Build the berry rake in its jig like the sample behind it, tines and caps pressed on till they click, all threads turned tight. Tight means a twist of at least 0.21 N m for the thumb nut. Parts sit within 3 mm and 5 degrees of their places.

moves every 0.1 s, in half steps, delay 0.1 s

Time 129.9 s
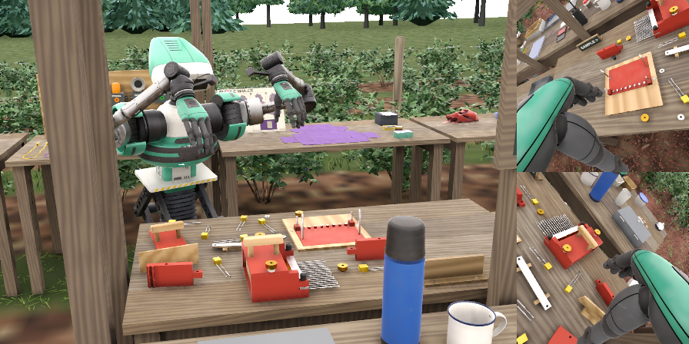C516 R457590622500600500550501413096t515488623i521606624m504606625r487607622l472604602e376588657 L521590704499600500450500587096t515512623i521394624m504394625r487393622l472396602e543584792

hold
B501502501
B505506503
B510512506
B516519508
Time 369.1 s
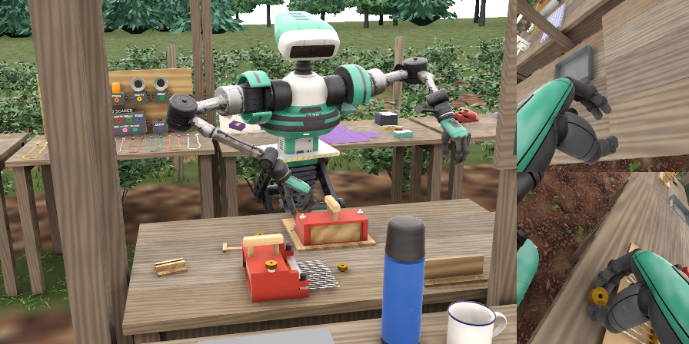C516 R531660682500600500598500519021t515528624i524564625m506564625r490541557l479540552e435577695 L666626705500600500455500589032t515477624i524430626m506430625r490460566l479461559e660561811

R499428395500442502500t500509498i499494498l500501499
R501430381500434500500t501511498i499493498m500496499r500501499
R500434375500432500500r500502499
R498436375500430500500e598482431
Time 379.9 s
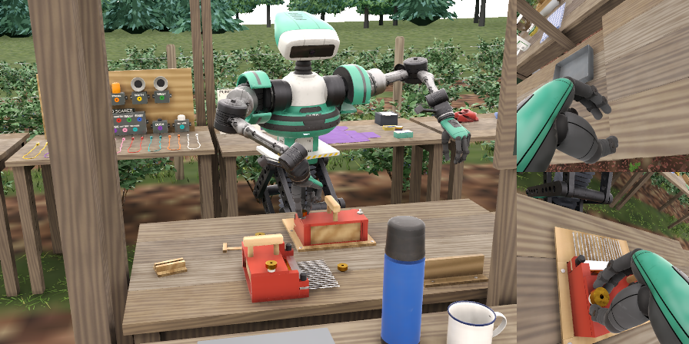C516 R529644629499600500562500579020t515529624i524563625m506564625r490540559l479540554e471577673 L666626705500600500455500589032t515477624i524430626m506430625r490460566l479461559e660561811

R498498500500618500500l500500498e387486543
R498498500498616498500l500501498
R498498500498610498500r499501498
R498498500498602498500e433478543
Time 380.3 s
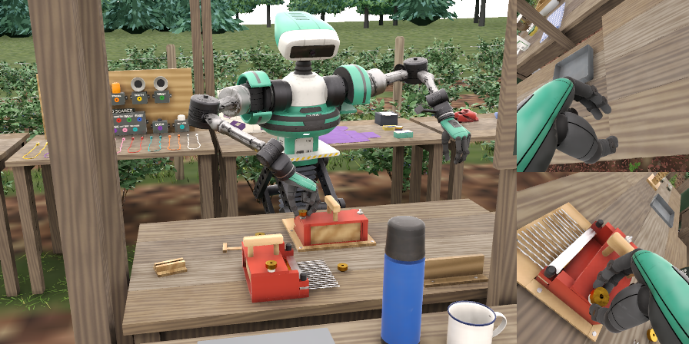C516 R529644629499600501600501503020t515529624i524563625m506564625r490542557l478541551e451575681 L666626705500600500455500589032t515477624i524430626m506430625r490460566l479461559e660561811

R498498500498596500500
R498498500498586500500r500502499l500501499
R498498500498580500500
R500498502500576500500e487494512
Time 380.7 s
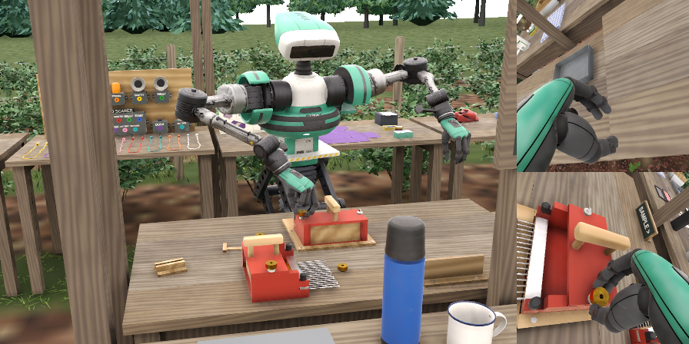C516 R529644629499600500588501453020t515529624i524563625m506564625r490543556l478542551e443570687 L666626705500600500455500589032t515477624i524430626m506430625r490460566l479461559e660561811

R500498502500578500500
R500500500500582500500
R500498500498588500500
R502498500498600500500
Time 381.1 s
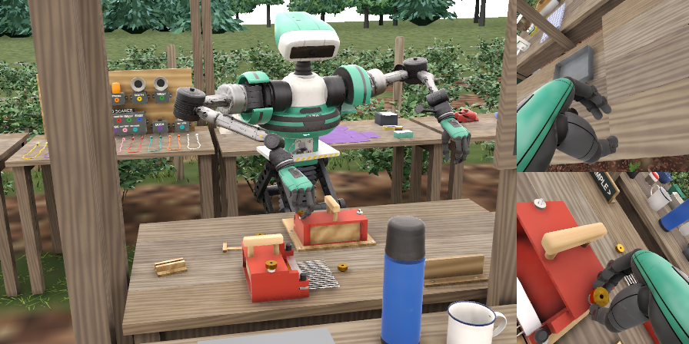C516 R529644629500600501550501414020t515529624i524563625m506565625r490543556l478542550e444570687 L666626705500600500455500589032t515477624i524430626m506430625r490460566l479461559e660561811

R502498500498610500500
R502498500500616500500
R502498502500610500500
R502498502500584500500e566498465
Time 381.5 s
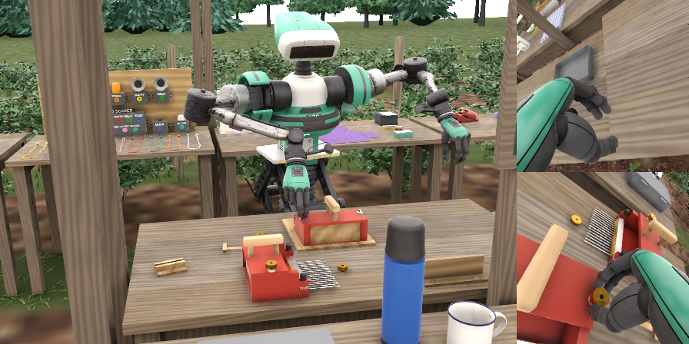C516 R529644629501600500478500403020t515529624i524563625m506564625r490543556l478542550e456571678 L666626705500600500455500589032t515477624i524430626m506430625r490460566l479461559e660561811

R500498502500556502500
R500498502500542502500
R500498502500540502500
R500498502500538500500
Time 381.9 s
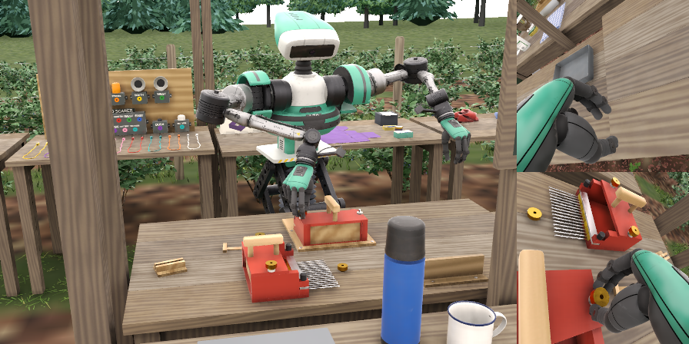C516 R529644629500600500446500416020t515529624i524563625m506564625r490543556l478542550e464572675 L666626705500600500455500589032t515477624i524430626m506430625r490460566l479461559e660561811

R500498500500546500500
R502498500502574500500e560508482
R502498500502600500500
R502498500500614500500e583518483
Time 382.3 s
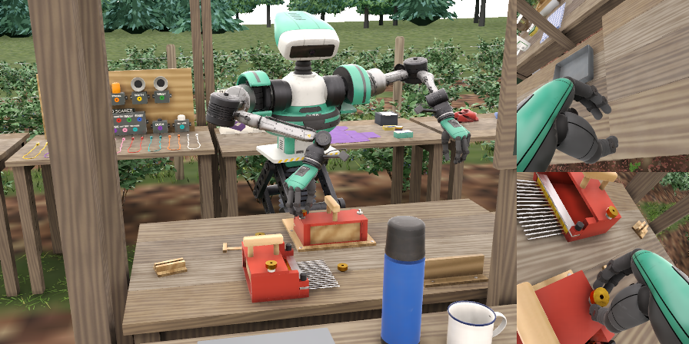C516 R529644629500600500413500450020t515529624i524563625m506564625r490543556l478542550e475574672 L666626705500600500455500589032t515477624i524430626m506430625r490460566l479461559e660561811

R502498500500610502500e575502490
R502498500502592502500e568484493
R502498500500566500500e548474498
R502496500500534500500
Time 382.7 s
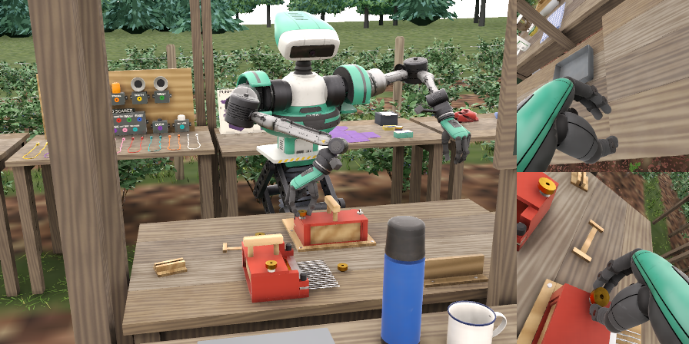C516 R529644629499600500401499512020t515529624i524563625m506565625r490543556l478542550e488573670 L666626705500600500455500589032t515477624i524430626m506430625r490460566l479461559e660561811

R502496500500512498500
hold
hold
R500498500500482500500t502511497m500494498
